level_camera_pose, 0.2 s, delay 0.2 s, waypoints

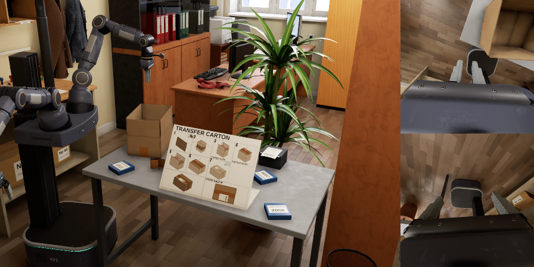R -792 837 1387, -2 94 34, -100 0 -6, 110. L -295 600 2315, 0 100 0, -17 0 -98, 20. Base. Camera 932, 1 37 93, 100 -2 0
R302709597498594534400500494110 L426650829500600500483500402020 B500500500

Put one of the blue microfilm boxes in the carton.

R302709597498594535400500495110 L426650829500600500484500401020 B479466533
